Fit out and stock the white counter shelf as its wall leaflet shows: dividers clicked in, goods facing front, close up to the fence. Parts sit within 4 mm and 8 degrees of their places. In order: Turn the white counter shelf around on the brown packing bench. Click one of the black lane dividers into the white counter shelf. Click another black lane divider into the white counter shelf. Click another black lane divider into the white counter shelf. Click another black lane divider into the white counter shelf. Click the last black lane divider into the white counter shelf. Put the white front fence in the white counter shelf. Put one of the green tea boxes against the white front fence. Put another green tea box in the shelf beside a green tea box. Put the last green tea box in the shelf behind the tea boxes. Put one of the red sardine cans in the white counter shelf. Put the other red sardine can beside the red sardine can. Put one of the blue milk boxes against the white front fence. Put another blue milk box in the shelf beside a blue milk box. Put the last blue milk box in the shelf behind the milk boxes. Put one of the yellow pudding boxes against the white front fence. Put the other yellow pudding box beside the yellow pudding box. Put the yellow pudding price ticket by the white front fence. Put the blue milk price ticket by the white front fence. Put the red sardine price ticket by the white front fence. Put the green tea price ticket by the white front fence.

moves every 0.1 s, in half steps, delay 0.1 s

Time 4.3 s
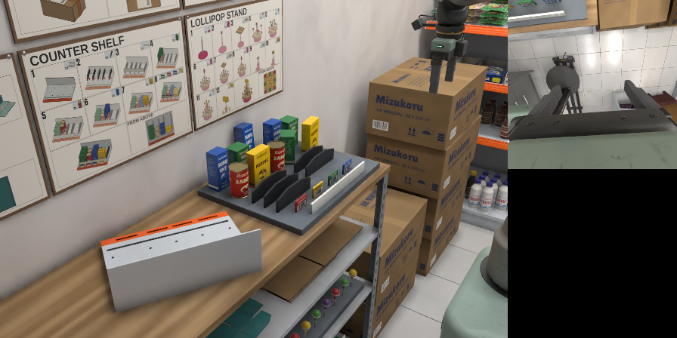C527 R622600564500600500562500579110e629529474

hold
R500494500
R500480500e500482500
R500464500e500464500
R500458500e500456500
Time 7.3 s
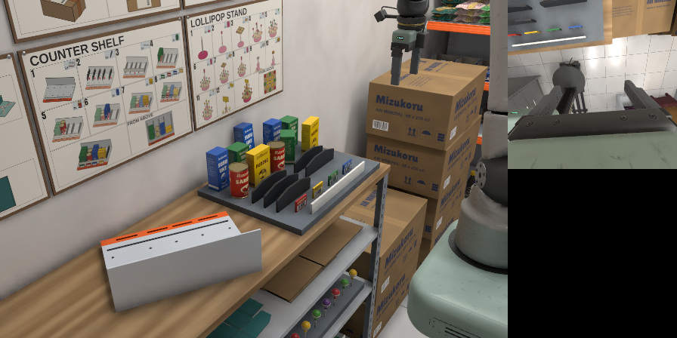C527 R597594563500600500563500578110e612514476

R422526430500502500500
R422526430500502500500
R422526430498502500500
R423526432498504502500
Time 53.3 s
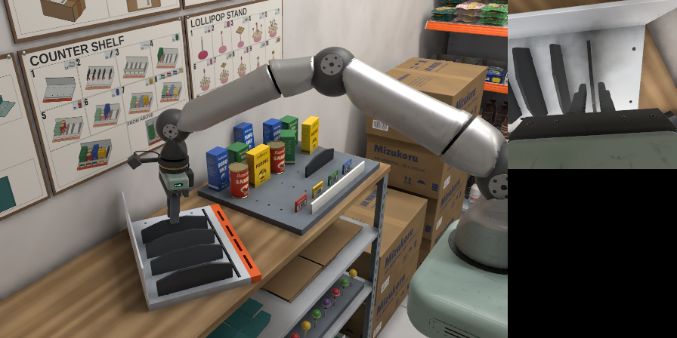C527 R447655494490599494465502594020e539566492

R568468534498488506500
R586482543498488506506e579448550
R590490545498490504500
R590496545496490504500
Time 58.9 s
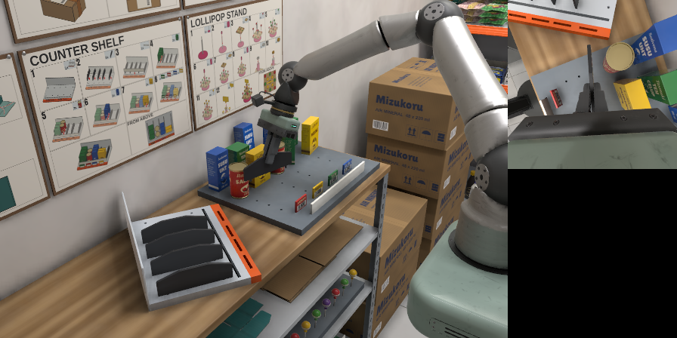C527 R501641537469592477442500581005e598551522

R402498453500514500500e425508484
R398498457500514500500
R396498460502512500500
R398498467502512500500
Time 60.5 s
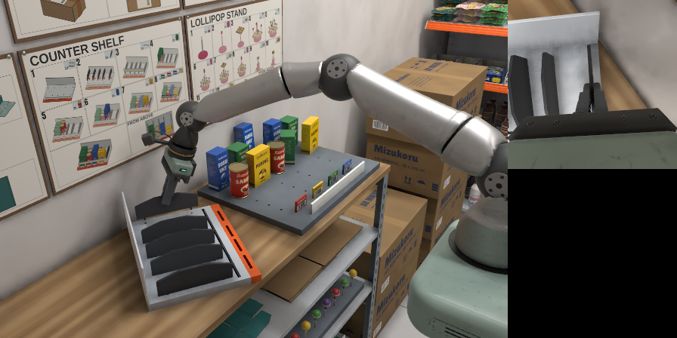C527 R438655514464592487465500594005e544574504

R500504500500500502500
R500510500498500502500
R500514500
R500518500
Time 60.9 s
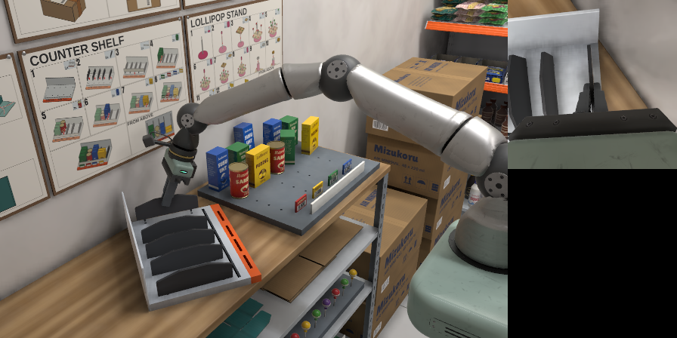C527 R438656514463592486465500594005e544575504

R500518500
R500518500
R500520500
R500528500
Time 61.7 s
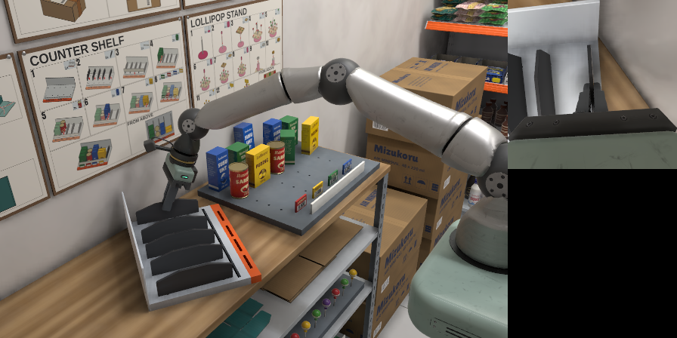C527 R438659514462591486465500594005e544577504

R500500500
R500498500
hold
R500502500
hold
hold
R500500500500500500500
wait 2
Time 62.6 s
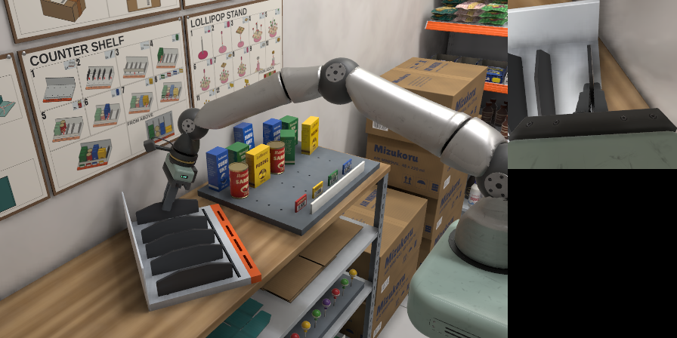C527 R438659514462592486465500594005e544576505

hold
R500500500500500500515
hold
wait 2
R500492500
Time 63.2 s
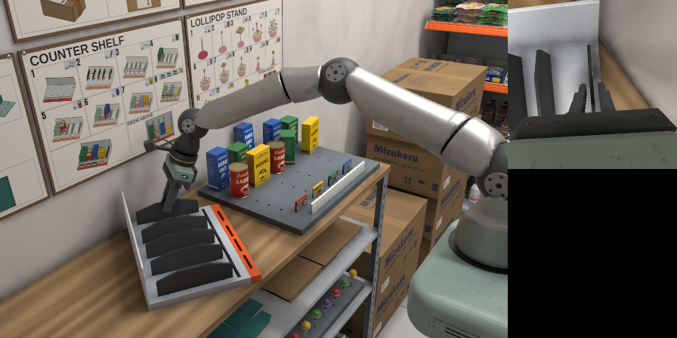C527 R438659514462592486465500594020e544576505

R500472500
R502452500
R506436500500496496500
R520430505502488494500
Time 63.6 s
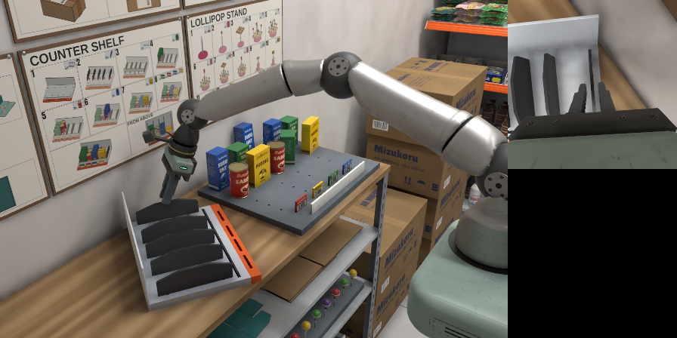C527 R439652514463592486465500594020e545573504

R549432513504482492500
R579444522505482490506
R593464525505482490500
R601484525504484492500
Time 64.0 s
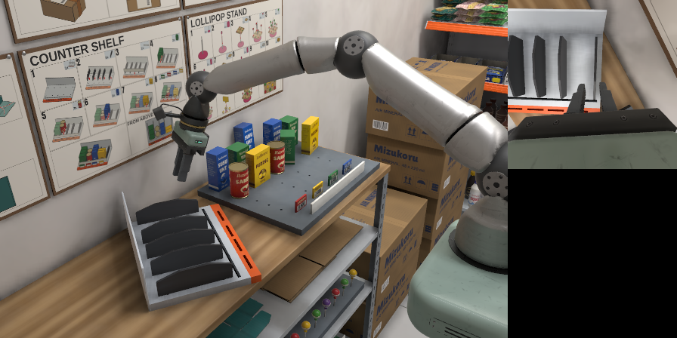C527 R451638517470594485454500589026e552563505

R605496528502488492500
R607502528502488494500
R603510527502488494500e575468524
R603514529502490494500e571474520
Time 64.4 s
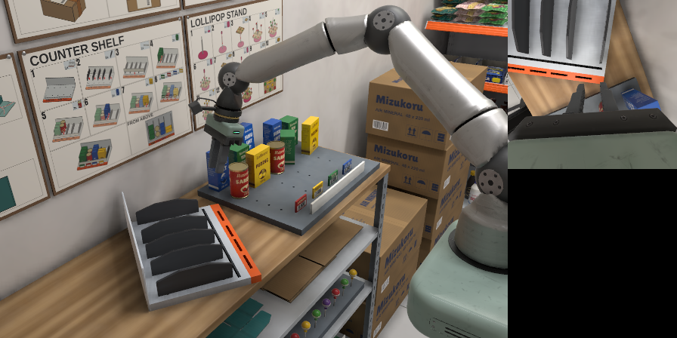C527 R474637523476596485445499583026e568551510

R603516529502490494500e569476514
R603518527502490494500
R603518527504488494500
R603518527504488494500
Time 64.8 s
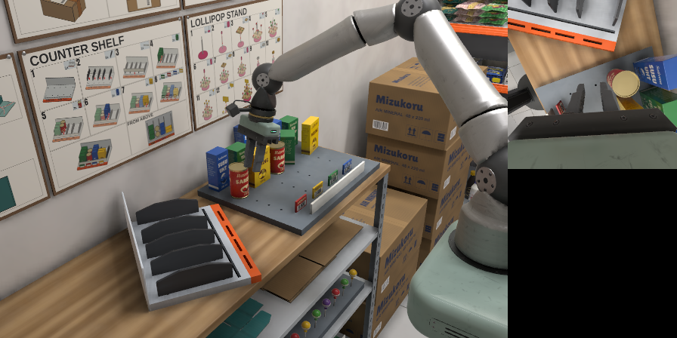C527 R497641530481597485439500579026e584546514

R603518527502492496500
R601520529502492496500
R601520527502492496500
R601520527502492496500
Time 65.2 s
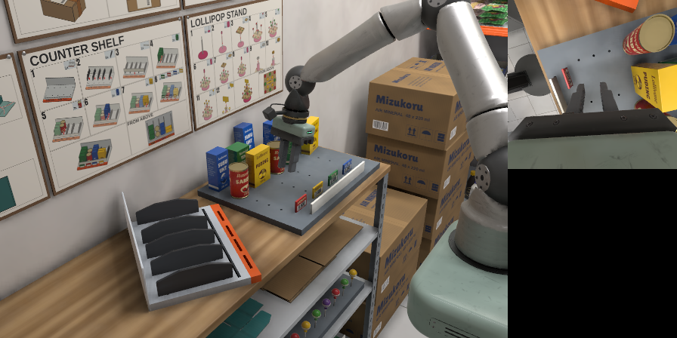C527 R519645536485598487433500574026e598541514

R603520527504492494500
R601522527504490494500e558494499
R599522529504488494500
R593524527504488494500
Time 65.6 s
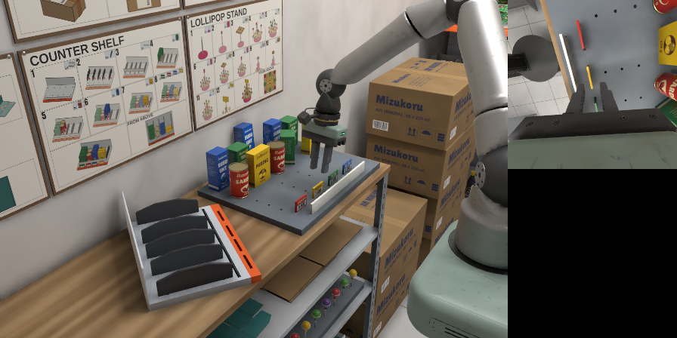C527 R539649541488599489429500570026e611539514

R571524520506486494500
R545520512506486494500
R520510507504492496500
hold
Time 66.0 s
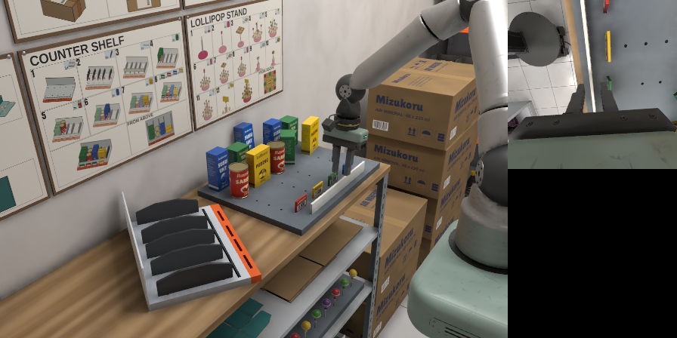C527 R555655546493599492421500562026e618539513

R500500500
hold
R500506500
R500520500
R498532500
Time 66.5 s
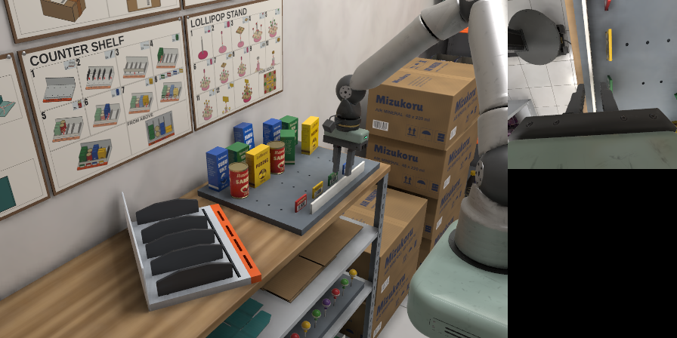C527 R556655546494600492421500561026e618539513

R498536498
R500532498
R500520500
R500510500
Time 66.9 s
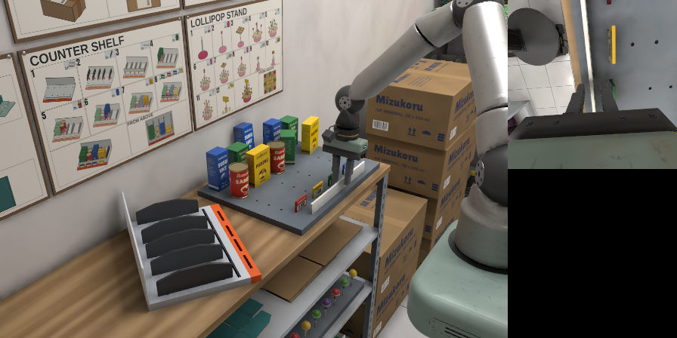C527 R555662546494600492421500561026e616543517

R500504500
hold
R500500500500500500474
hold
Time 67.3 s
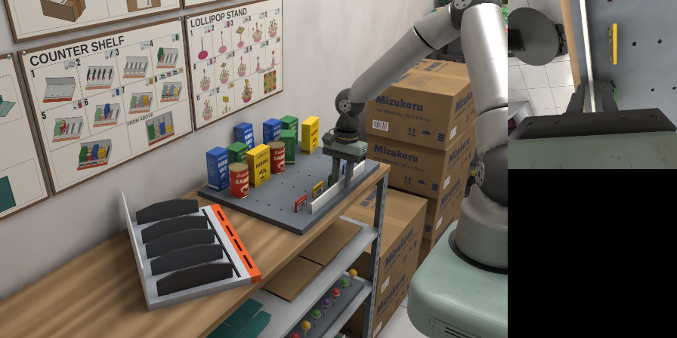C527 R555664546494600492421500562026e616543517

hold
hold
R500498500
R500482500
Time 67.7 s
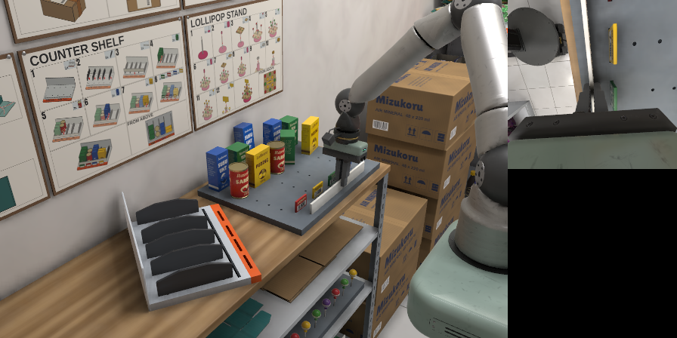C527 R556664546494600492421500562005e616543517

R500460500
R496438496
R491422487500498500500
R478426471500492500500
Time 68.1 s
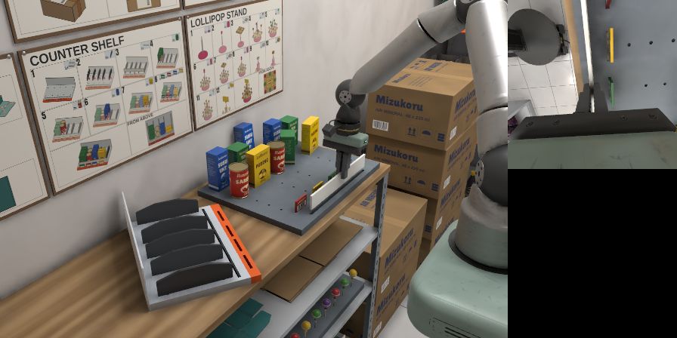C527 R555656546494600492421500562005e617539513

R464438454498484500500e498472470
R451460439498476500500e487482481
R444482427500470500500e475488489
R438498421500470500500
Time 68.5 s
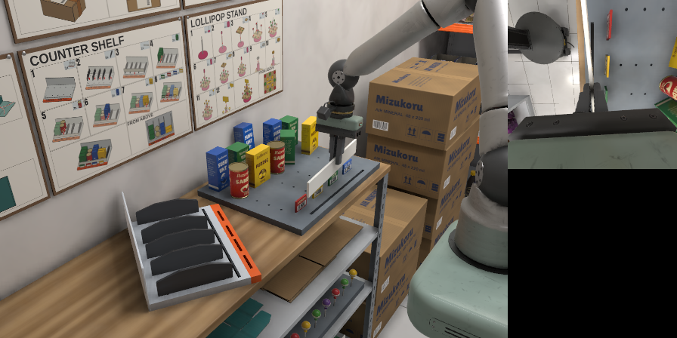C527 R548642536495599491415500552005e616532506

R436508421500472500500
R434516424500472500500
R430518428500472502500
R425516434498472502500
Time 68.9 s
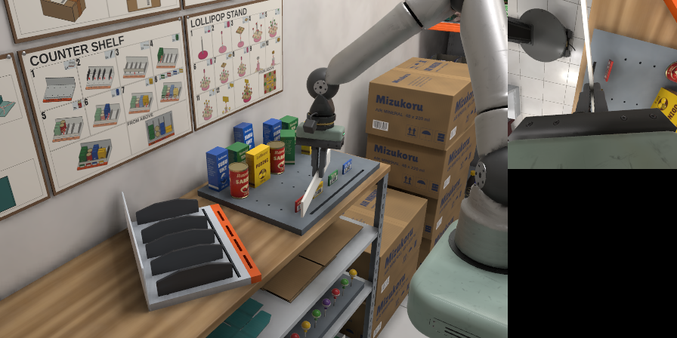C527 R534643519497600491405500531005e606532506

R421516440498472500500
R415518447500472500500
R412518451500470500500
R410516459500470500500
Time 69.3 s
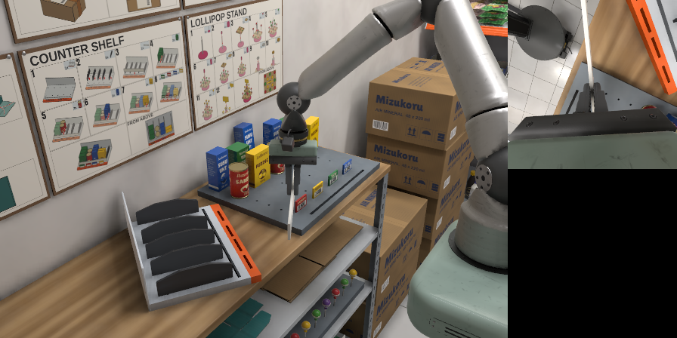C527 R516647505499599490401500510005e591537509

R406516467500472502500
R403516473500476502500e421556508
R403518475500480500500e422558502
R403520477500480502500e420558492
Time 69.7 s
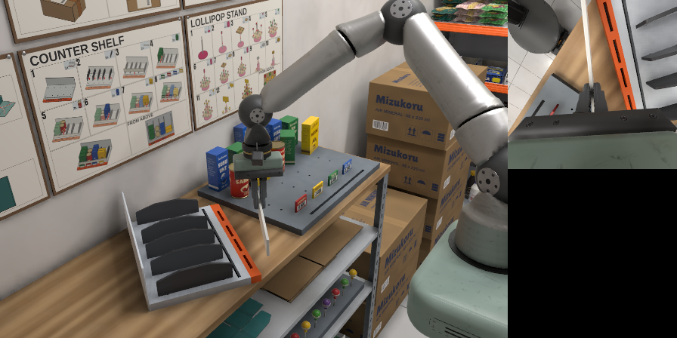C527 R496651497501599490401500489005e573548511

R405522477502478502500e423558486
R425524482502476500500
R449524487500478500500
R474516495500486502500
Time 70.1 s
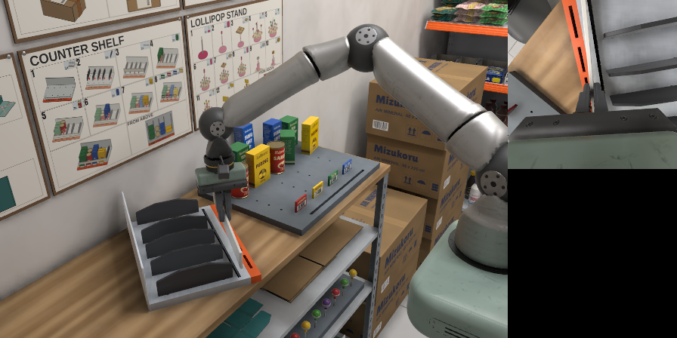C527 R476656492504599490404501472005e556561508

R492504500500494502500
hold
hold
R500508500
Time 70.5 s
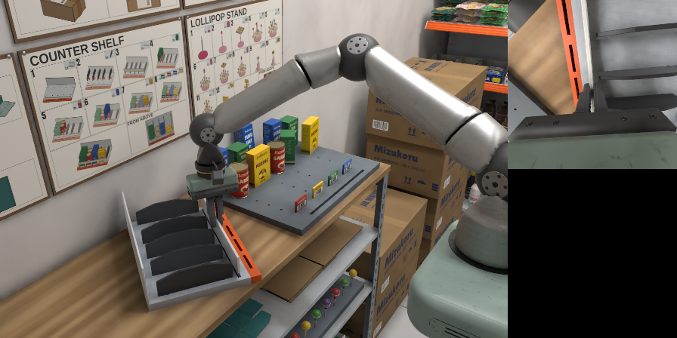C527 R473658492503599490406500465005e553565508

R500514498
R500514498
R500512500
R500514500
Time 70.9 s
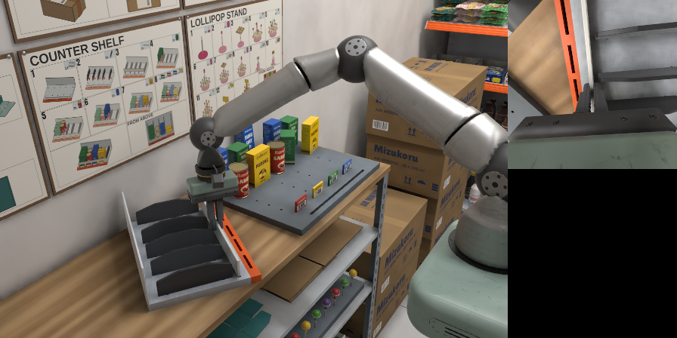C527 R473660492503599490406500465005e553566508

R500516500
R500516500
R500512500
hold
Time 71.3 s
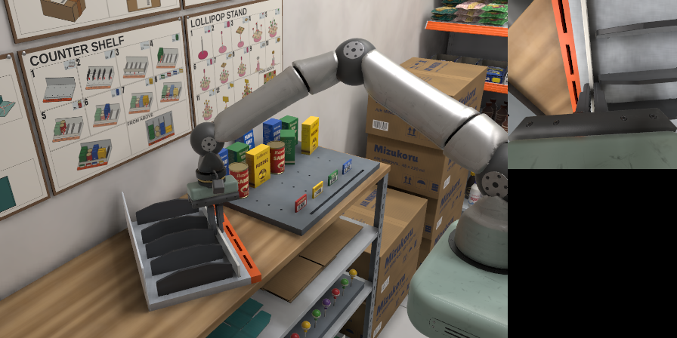C527 R473664492503599491406500465005e552567508

hold
R500500500
hold
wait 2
R500500500500500500510
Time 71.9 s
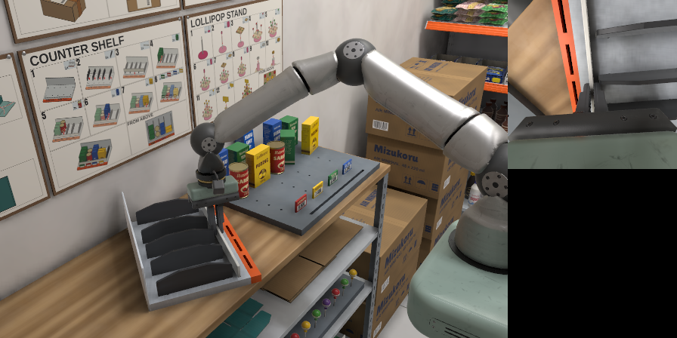C527 R473664492503599491406500465005e552567508

R500500500500500500508
hold
hold
R500494500
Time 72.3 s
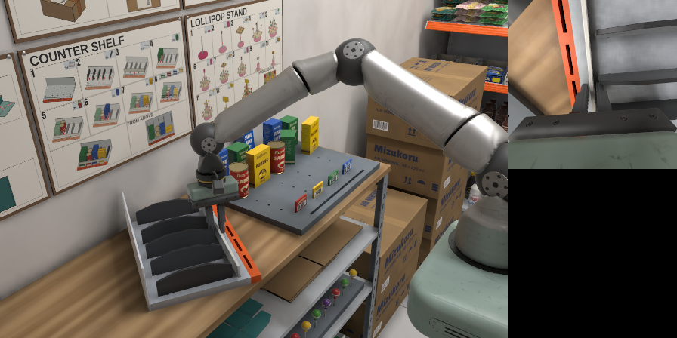C527 R473664492503599491406500465013e552567508

R500476500
R500454500500504500500
R502432502500514500500
R504418504500522500500
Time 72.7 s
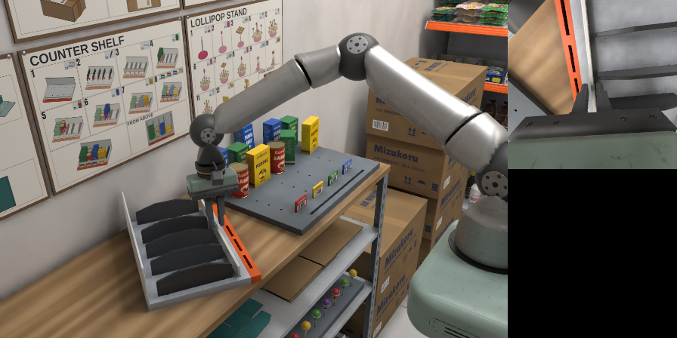C527 R473657492503599490405500468013e553564507

R508412506500530500500
R509416511500536500540
R515424519500536500540
R521434523500536500540e536462496
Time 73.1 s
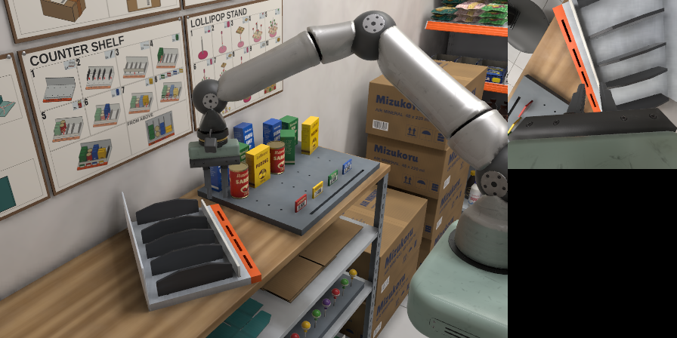C527 R474640493501600490401499488024e559553504

R526444529498538500519
R532454534498536500500
R536464540500536498500
R542474544500536498500
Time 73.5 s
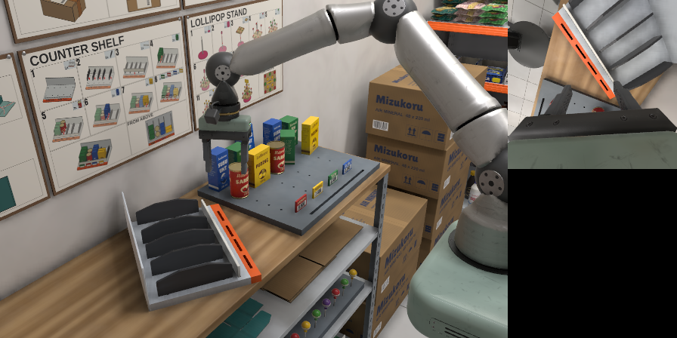C527 R480627500497599490401499516072e568544504

R547486551500538500500
R553496557500538500500
R557504563500536500500
R558510569500536500500
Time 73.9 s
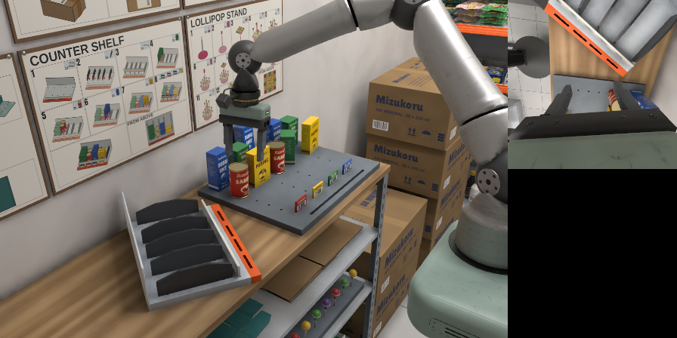C527 R492623512495599491412499547072e578538503

R558512575500536500500
R556514579500536500500e537498516
R552514581500536498500e531504520
R546514585500536498500
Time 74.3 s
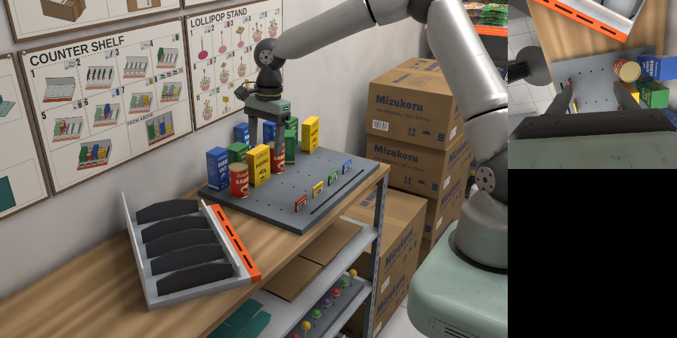C527 R504626529492599493428499570072e588535505

R540514586500536500500
R537514588500536500500
R533512592500538500500
R525514593500536500500
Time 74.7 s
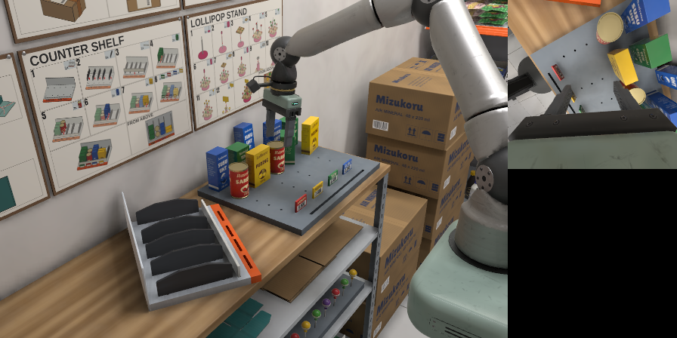C527 R513629549491599495451500587072e592538510

R521514597500534500500
R519514601502532500500
R517516603502528500500
R515518601502528500500
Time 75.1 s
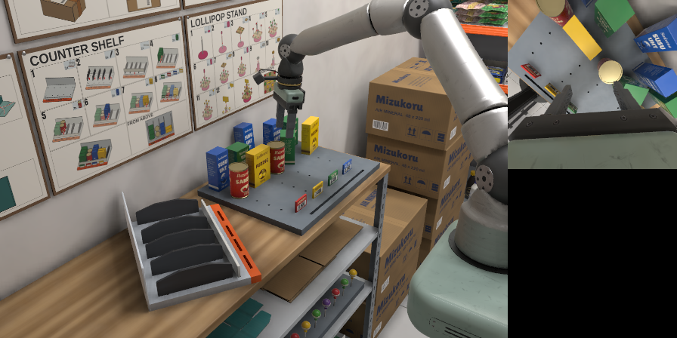C527 R518632571490599497475500597072e591546516

R515520597500532500500
R512520583500534500500
R507522558502532500500
R504518534502524500500
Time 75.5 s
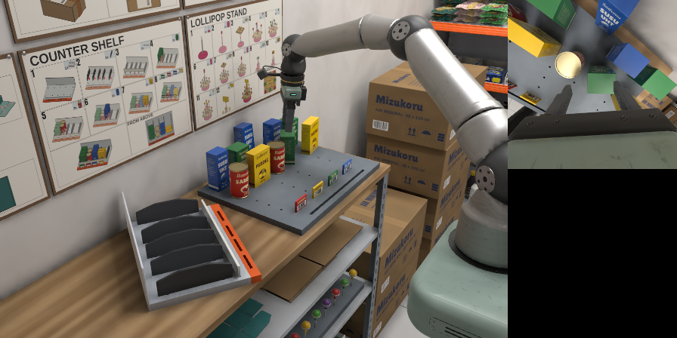C527 R521637590490599499499501600072e586559524

R503508514502512500500
hold
hold
hold
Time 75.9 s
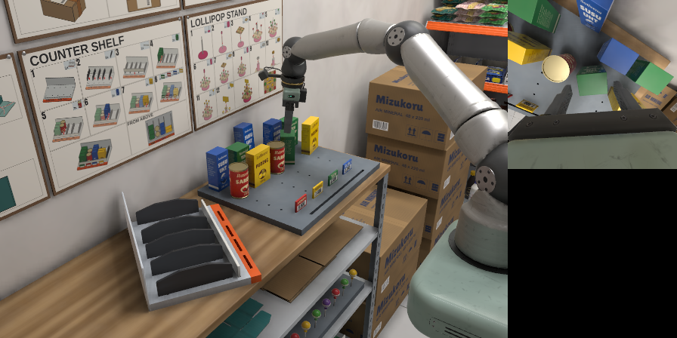C527 R521638593490599501507500600072e584562525

R498518500
R498536500e503520512
R498546500e505522512
R502542500e504516508
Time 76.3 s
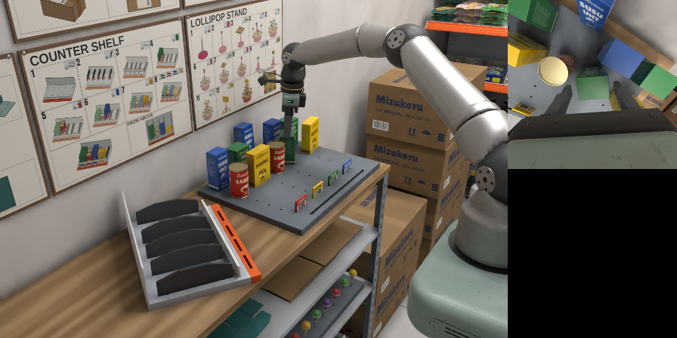C527 R521644593490599501507500600072e584564526

R500528500e500510504
R500514500e498506502
Re500502500
R500502500
